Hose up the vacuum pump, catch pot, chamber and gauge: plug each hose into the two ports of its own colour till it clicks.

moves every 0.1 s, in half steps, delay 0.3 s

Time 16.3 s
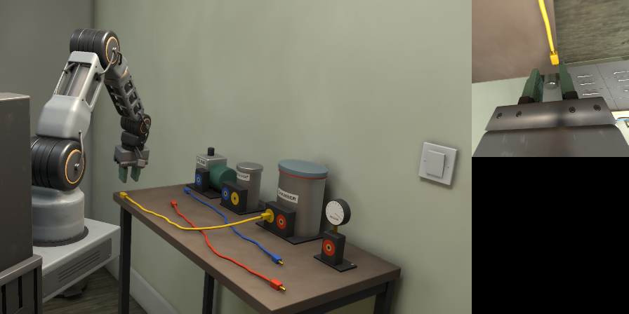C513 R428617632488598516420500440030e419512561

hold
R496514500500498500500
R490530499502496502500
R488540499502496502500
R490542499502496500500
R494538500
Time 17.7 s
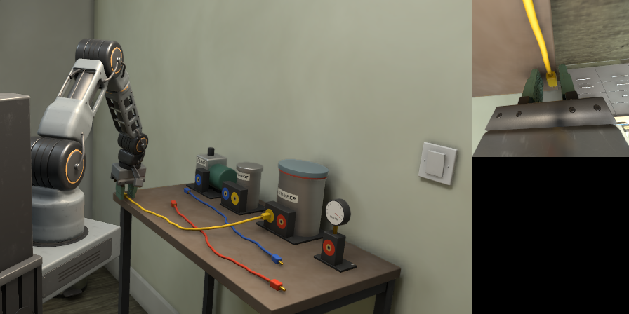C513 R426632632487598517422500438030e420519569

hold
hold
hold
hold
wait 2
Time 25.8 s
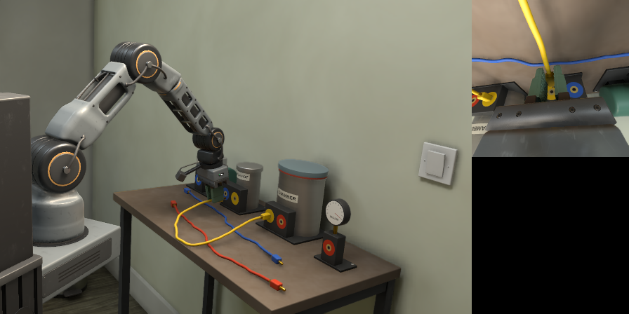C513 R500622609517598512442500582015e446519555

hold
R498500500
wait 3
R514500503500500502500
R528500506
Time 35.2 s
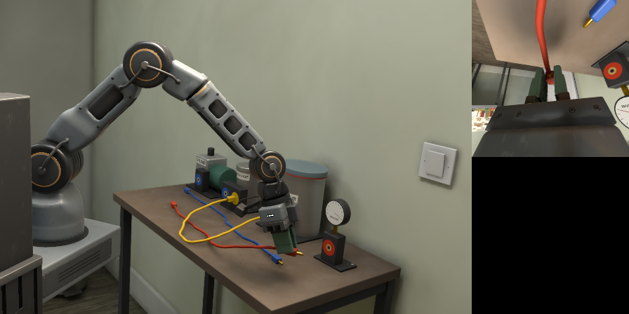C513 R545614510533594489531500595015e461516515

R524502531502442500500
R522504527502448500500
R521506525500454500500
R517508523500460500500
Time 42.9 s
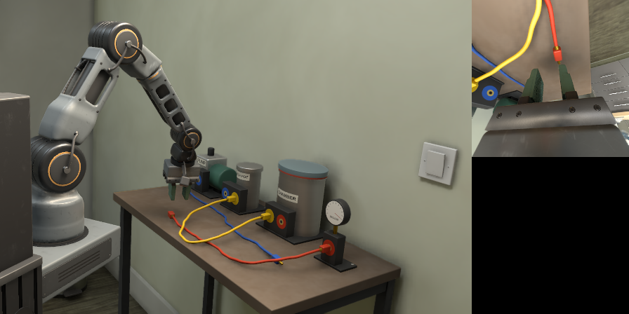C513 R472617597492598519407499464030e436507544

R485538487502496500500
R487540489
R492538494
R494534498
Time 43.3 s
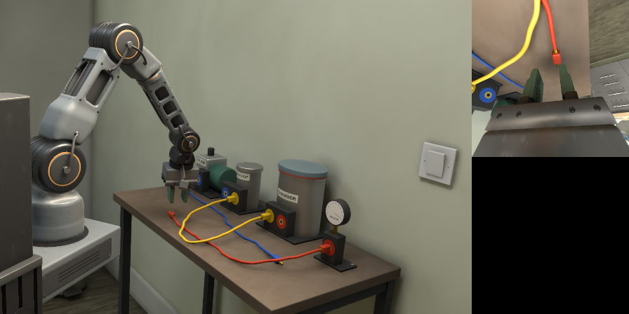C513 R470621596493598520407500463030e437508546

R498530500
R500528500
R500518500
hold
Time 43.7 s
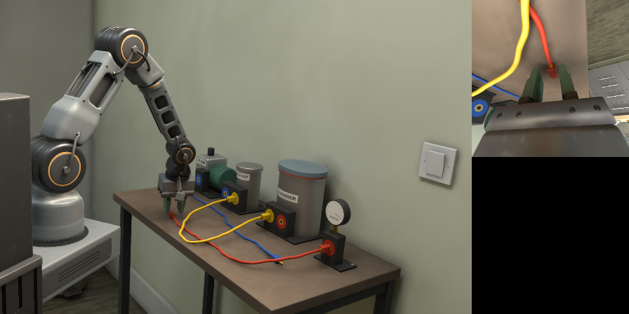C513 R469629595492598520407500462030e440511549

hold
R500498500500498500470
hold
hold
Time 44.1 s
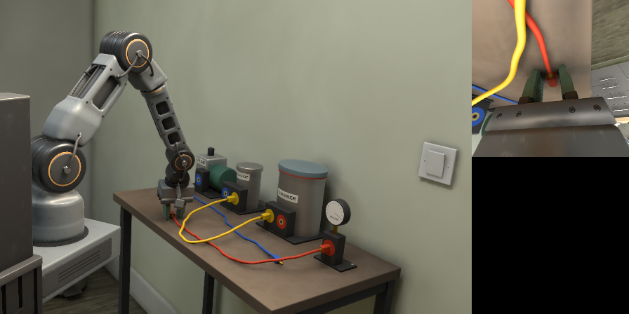C513 R469632595492598520407500462030e441512550

hold
hold
hold
hold
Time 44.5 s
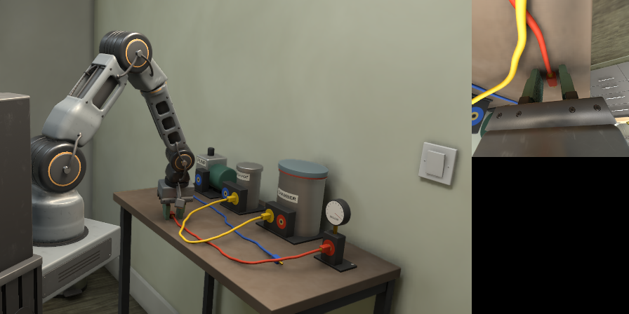C513 R469632595492598520408500461027e441512550

hold
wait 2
R498482492500510500500
R495462480500520500500
R490450463500534500500
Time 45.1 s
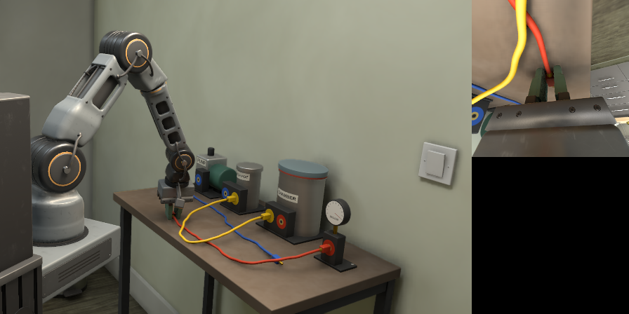C513 R469632595492598520408500461015e441512550

R485452451500546500500
R483464441500552500500
R488478433500556500500
R502488424500556500500
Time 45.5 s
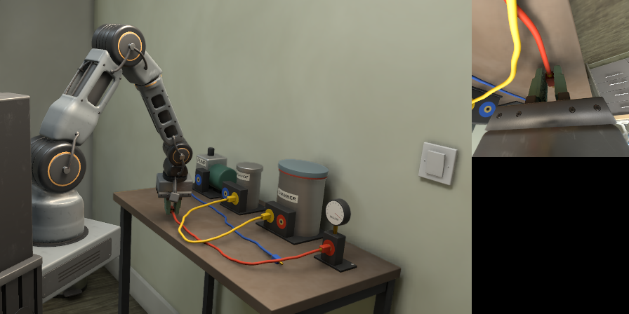C513 R468624590496598521402500478015e434505541

R521492415498556500500
R542496402498554500500
R560500395498554500500
R576500394500552500500
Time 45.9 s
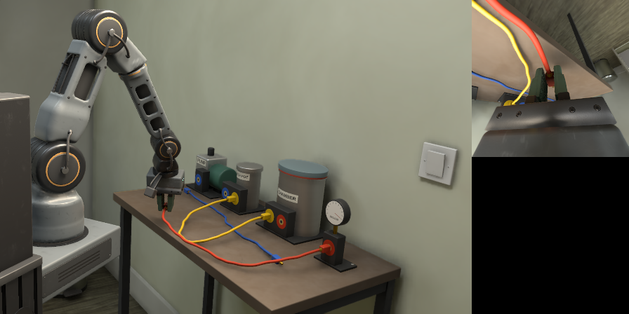C513 R466619575504597522402500518015e427500531

R588500403498550500500
R604500430498546500500
R618500463498540500500
R626500503498532500500
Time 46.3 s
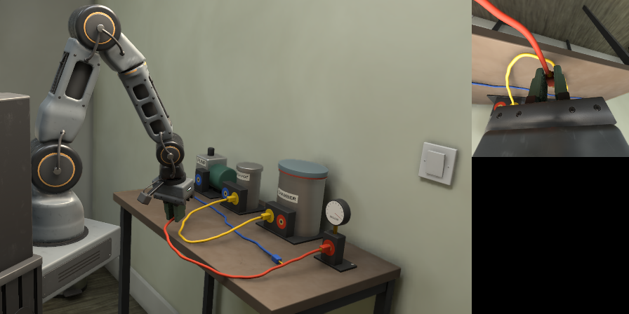C513 R479619554512597519416500554015e431500524

R624498533498524500500
R621496551500518500500
R615498557500516500500
R597502552500514498500
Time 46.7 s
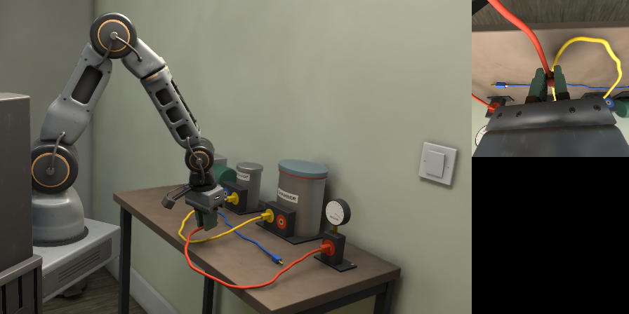C513 R503619549516598514433500574015e444506526

R580508545500510498500
R560514536
R545520527
R525516516
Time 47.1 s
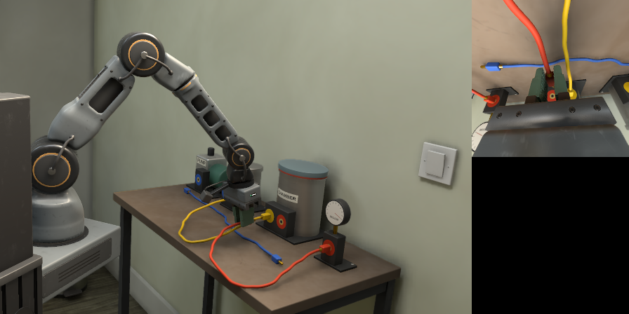C513 R525619559517598512442500581015e456515532

hold
hold
R500500500500502500500
hold
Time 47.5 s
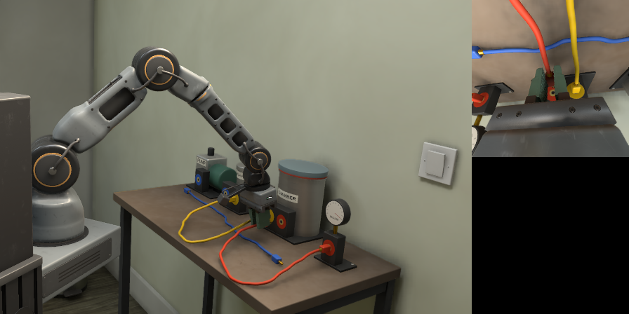C513 R533622564517598512443500582015e461520535

hold
R514498505498498500500
R527498510
R533500514
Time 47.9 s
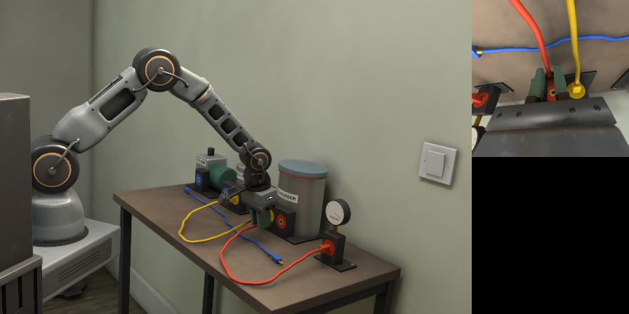C513 R533622564518598512443500582015e461520535

R527502514500500502500
R523500513
R521500513
R519498513500500498500
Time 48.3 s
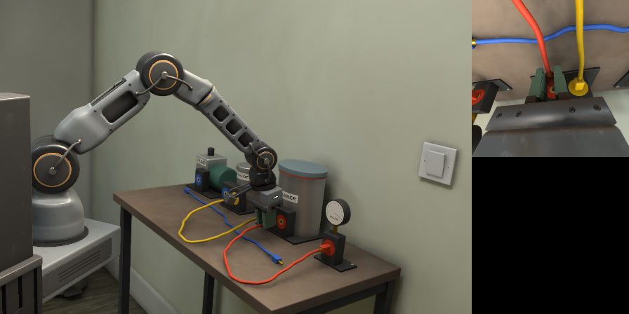C513 R538622566517598512443500582015e465524536

R519500513
R523500515502500496500
R523500515504500494500
R527502518
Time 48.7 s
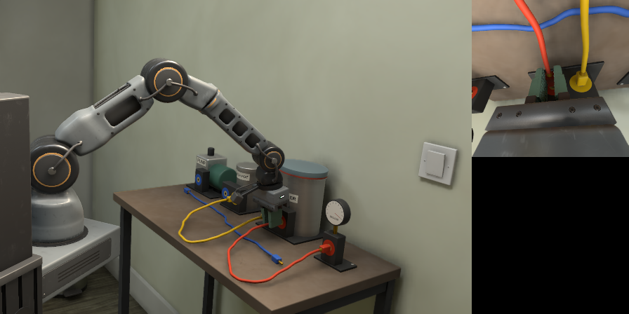C513 R541622568516598511443500582015e467527537

R529502520504500492500
hold
hold
hold
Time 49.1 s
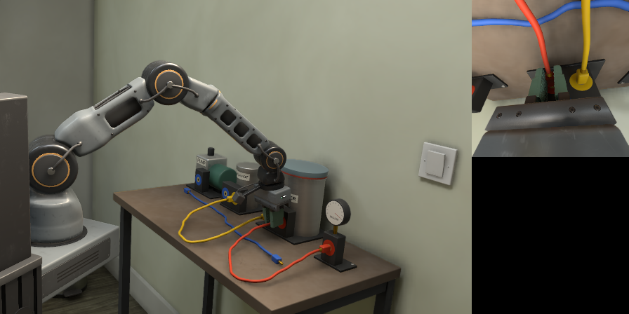C513 R542622569516598512442499582015e467528538

R517500511
R510500507500500496500
R504500502500500498500
R498500500498500500500
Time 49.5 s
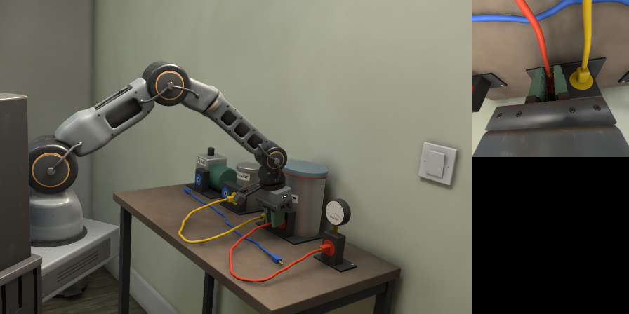C513 R542622569517598512443500582015e467528538

R498500500
hold
hold
R498500500500498500512
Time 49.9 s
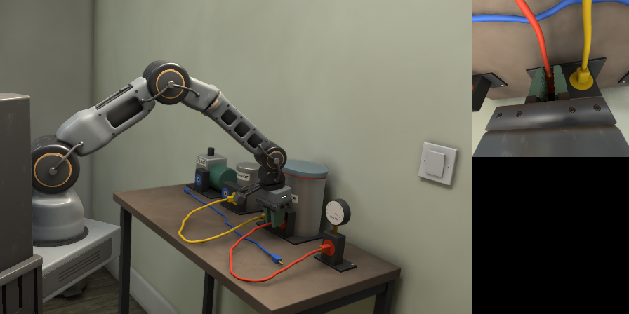C513 R542622569517598511443500582015e467527538

hold
hold
hold
hold
hold
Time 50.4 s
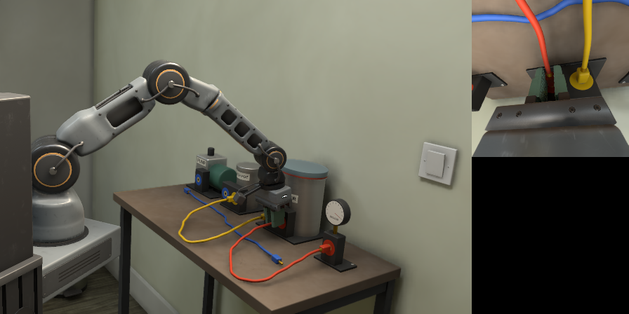C513 R542622569517598511442500582019e467527538

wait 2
R490480495500494500537
R478458497500486500500
R455442517500472500500
R433446546500458502500
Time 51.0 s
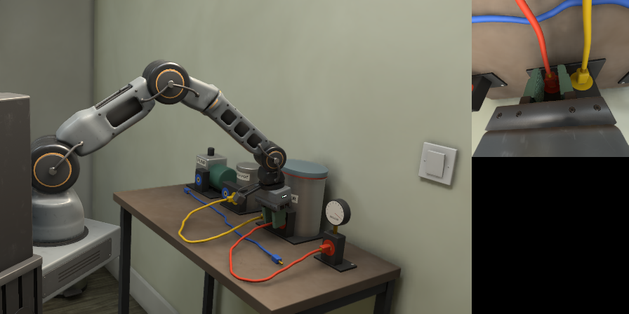C513 R542622569517598512442500581027e466526537

R421466579500452502500
R420488597500452500500
R420500607500452500500
R419500609502452500500
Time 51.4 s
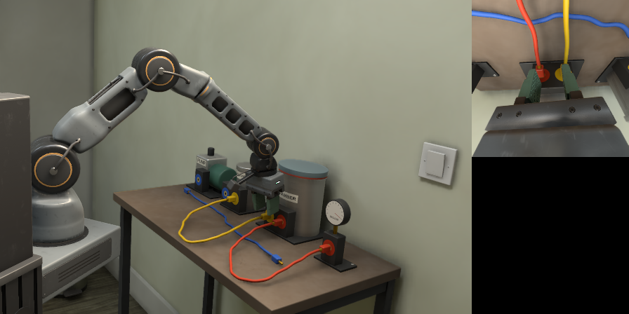C513 R532611574514598515425500566048e457518538

R418500607502452502500
R420500607500454502500
R420500607500454502500
R420500607502452500500
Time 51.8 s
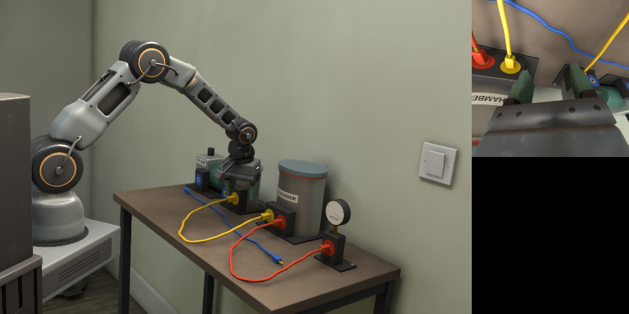C513 R515610597508598519407500536064e451517547

R420500607502452500500
R420500607502452500500
R420502607500452500500
R420506605500454500500
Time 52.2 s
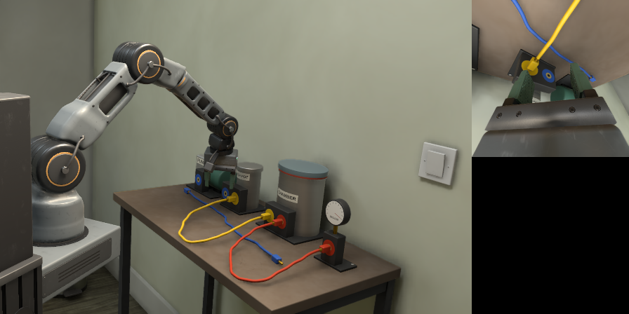C513 R498610619501598521400500503064e446520557

R426522600502456502500
R433536590502462502500
R450542567500472500500
R465536544500480500500
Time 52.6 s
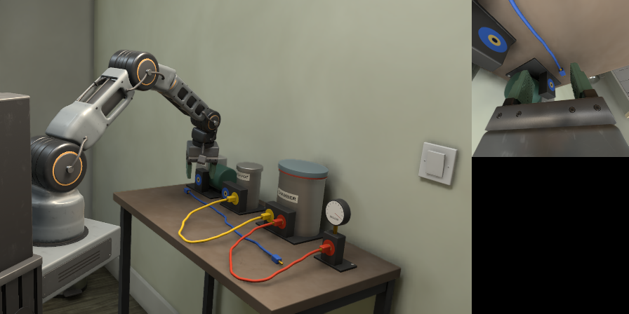C513 R481611641494598519405500470064e442528568

R485520521
hold
R500500500502500500500
hold
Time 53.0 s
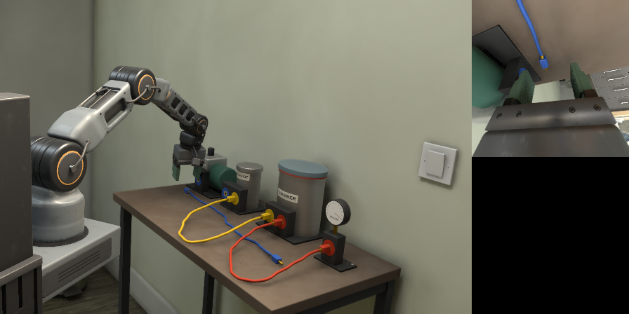C513 R471619654490598518412499452064e440536576

hold
R502516502500502500496
R502536502502502500500
R500548502
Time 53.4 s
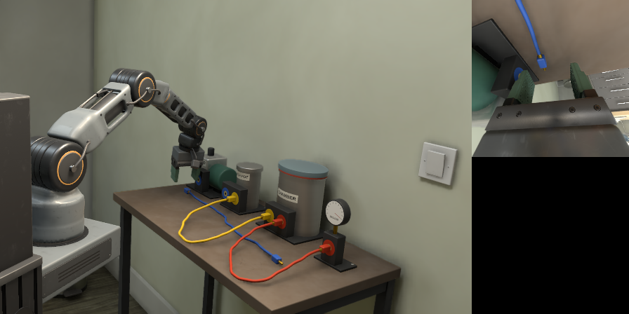C513 R471619654490598518413500451064e440536576

R500546500502500500500
R500538500
R500532500
R500518500
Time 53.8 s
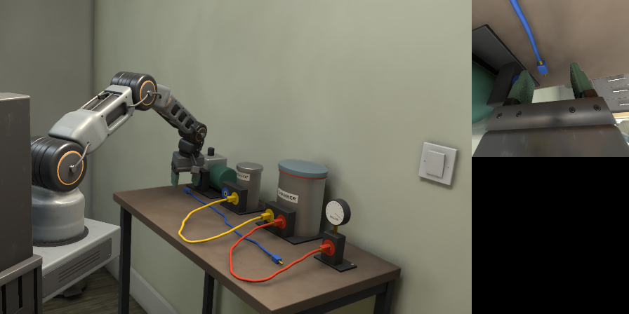C513 R471627654490598519412500452063e441540578

hold
R500500500
R500500500500500500460
R500500500500500500460
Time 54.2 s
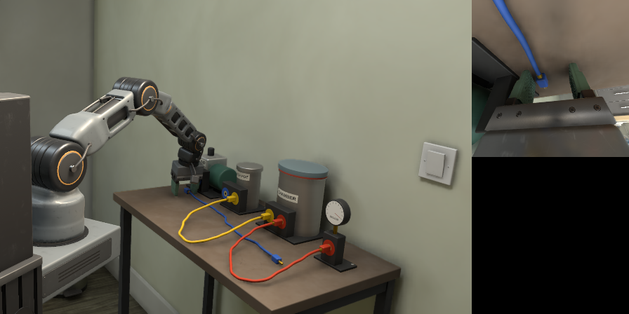C513 R471632654490597520412500452060e442542579

R500500500500500500460
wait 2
R500500500500500500460
R500500500500500500460
R500500500500500500466
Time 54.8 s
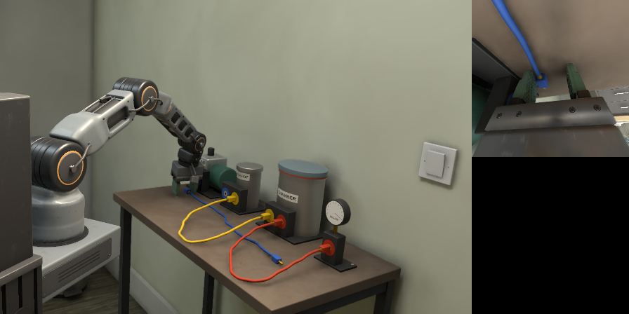C513 R471632654490597520412500452043e442542579

hold
hold
hold
hold
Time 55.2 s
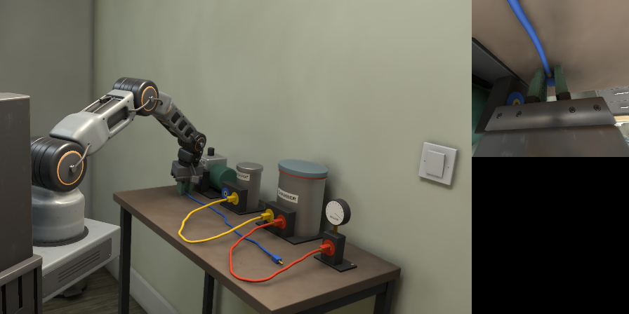C513 R471632654490597520412500452016e442542579

R498484500500510500500
R496470500500522500500
R494464500500536500500
R496470500500544500500
R498478502500546500500
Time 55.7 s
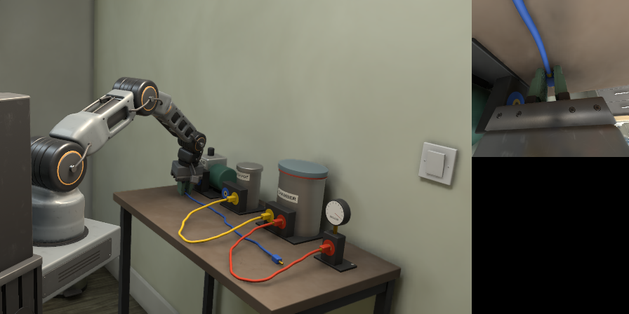C513 R471630655491597520410500456015e441540578

R498486502498540500500
R498492500498536500500
R498494500500534500500
R498494500500534500500
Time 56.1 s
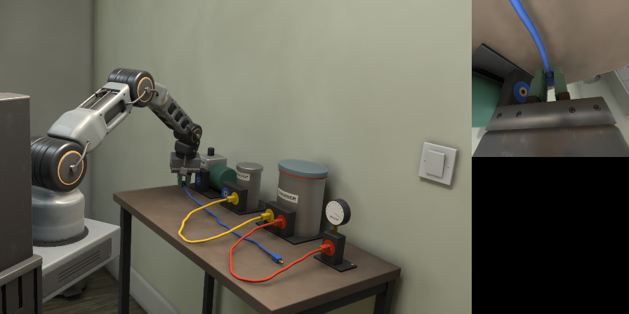C513 R470624655497597522401500485015e438535576

R498494500500534500500
R498496500500532500500
R498496500500532500500
R498496500498534500500
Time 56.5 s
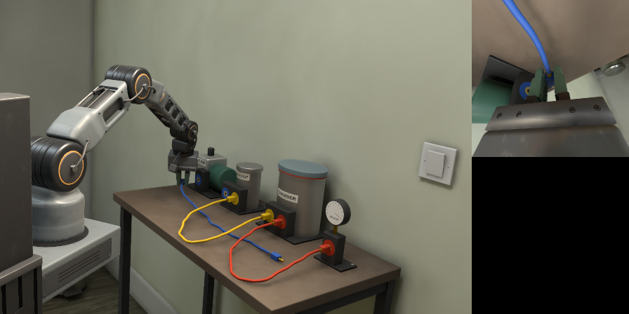C513 R470623655502598522400500510015e437534576

R498496500498534500500
R498498500500534500500
R498498500500532500500
R498498500500532500500
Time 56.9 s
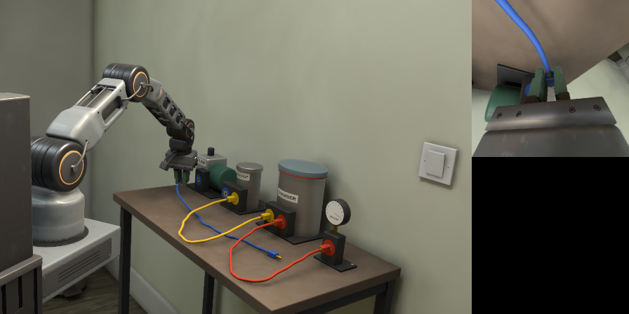C513 R469622655507598520406500533015e435533576

R498498500500534502500
R498498500500534502500
R498498500500532500500
R496500500500528500500
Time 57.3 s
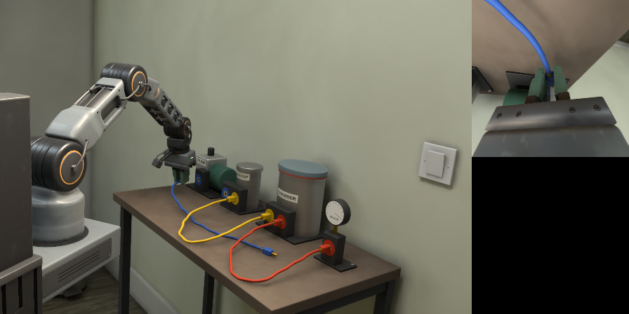C513 R469622655511598518416500554015e434533577

R496500498500524500500
R498500498498516500500
R500500500
hold
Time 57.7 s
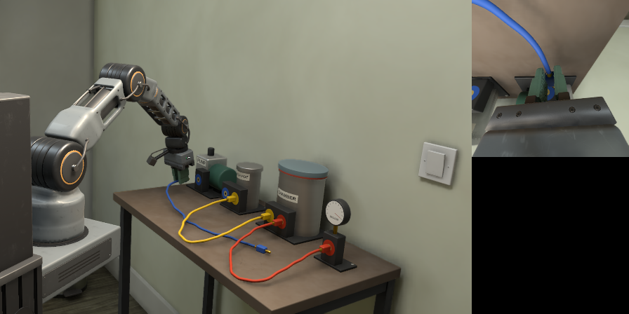C513 R468622655514598515430499571015e433533577

hold
hold
hold
R510500501500506500500
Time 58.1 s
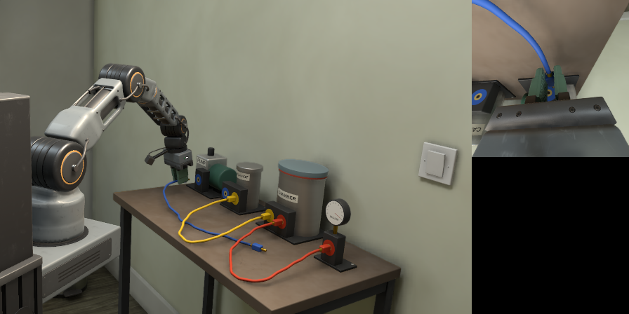C513 R468622655515598513434500575015e433534578

R520500503500512500500
R528500506502514500500
R528500508502514500500
R523500509500510500500
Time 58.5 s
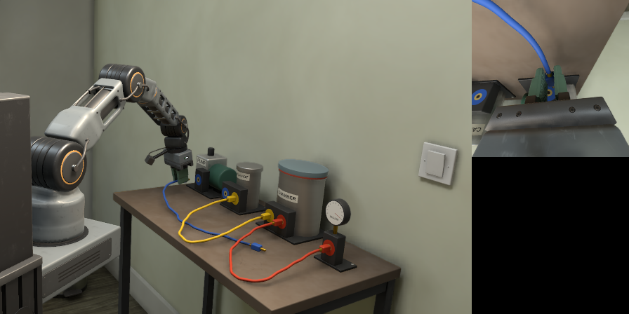C513 R469622655515598513436500577015e434535578

R519500511
R517500511500502500500
R517500511
R517500511
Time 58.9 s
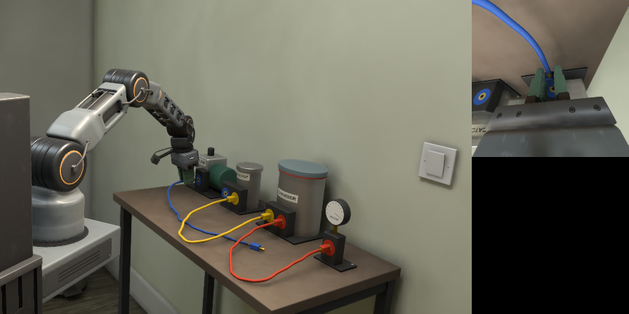C513 R475622656516598512442500581015e436539579

R521500515502500496500
R523500517
R523500515504500494500
R527500518506500494500
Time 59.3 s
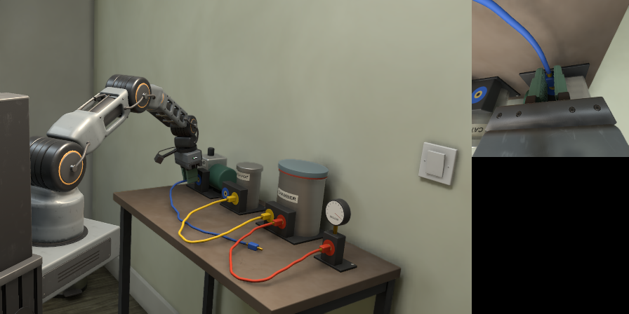C513 R477622658516598511443500582015e437542581

R529500520
R529500520
hold
hold
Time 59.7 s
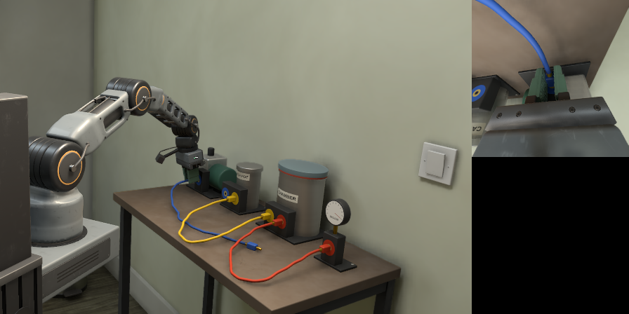C513 R477622658516598511443500582015e438543581

R517500511
R512500507504500498500
R506500502502500500500
R500500498
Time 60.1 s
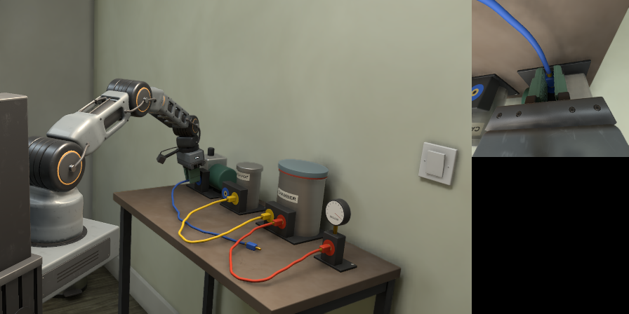C513 R478622659517598511443500582015e438543581

R500500498500500500500
hold
hold
R500500500500500500500 B500500500
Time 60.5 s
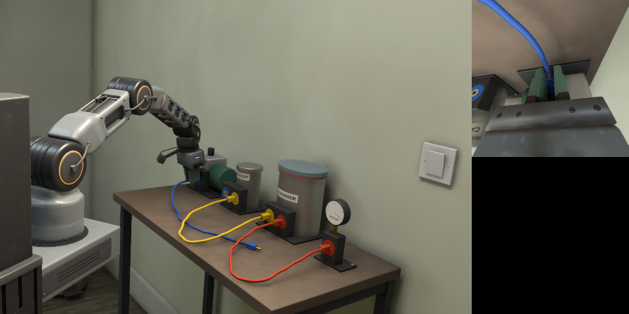C513 R478622659516598512443499582015e438542580

hold
hold
hold
hold
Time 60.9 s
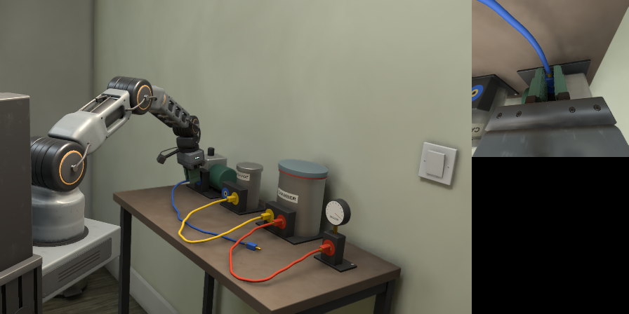C513 R478622659516598512443499582015e438542581

hold
hold
hold
R500500500500500500512
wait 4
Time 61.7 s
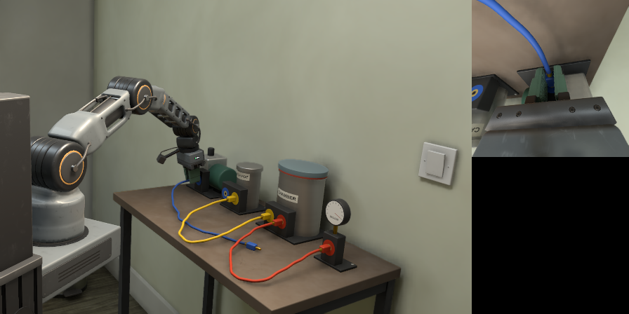C513 R478622659516598512443499582019e438542581

hold
R492480492500504500503
R485460479498512502500
R489444451498524504500
R505446422498534504500
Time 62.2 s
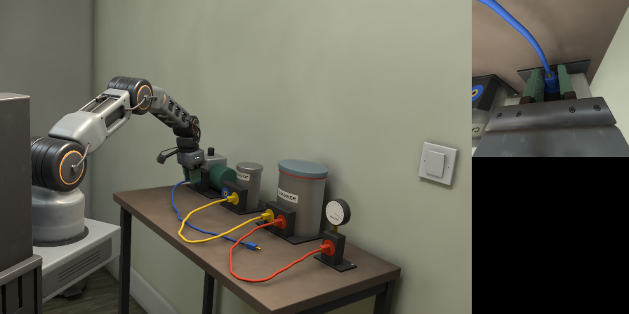C513 R478622659516598512443499582030e437541580

R526464397498540504500
R541486384498542506500
R549500381496542506500
R551500379498542506500
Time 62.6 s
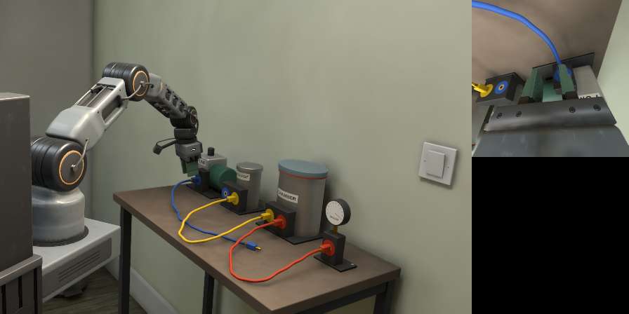C513 R477611647516598508459499591030e436527571

R551500379498542506500
R551500381498540506500
R551502381498540506500
R551500381500542504500
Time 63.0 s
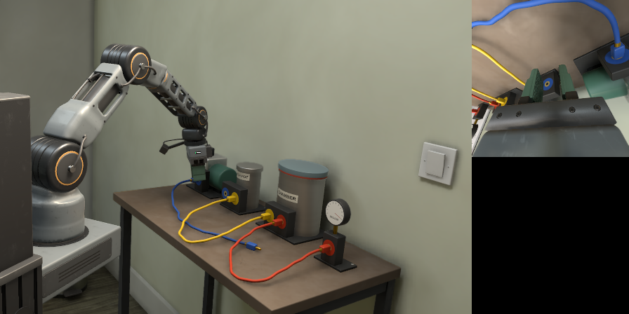C513 R487611622514599503488499599030e440517559

R551500381500542504500
R549500381500540506500
R549502383500540506500
R549502383500540504500
